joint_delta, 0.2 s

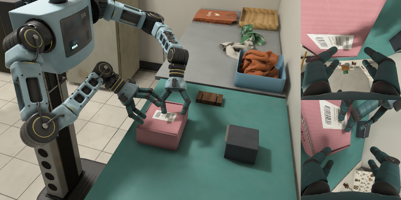R joints 31 40 -71 136 -10 -89 71, 435 -88 156, 81 4 -58, 58 7 81, 90, tips 19 -54 131, 19 53 131, -19 53 131, -19 -53 131. L joints 65 34 -82 91 87 -50 -128, 507 -5 112, 12 -60 -79, 99 8 9, 61, tips 18 38 131, 19 -39 132, -19 -38 131, -19 38 131. Torso joints 736. Base. Camera 708 -899 767, -27 79 -55, 95 32 0

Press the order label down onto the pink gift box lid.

R548601632478839561388499t500500500i500500500m500499500r500499500 L485505493507486521505499i500501500m500500500r500500500 B500500500
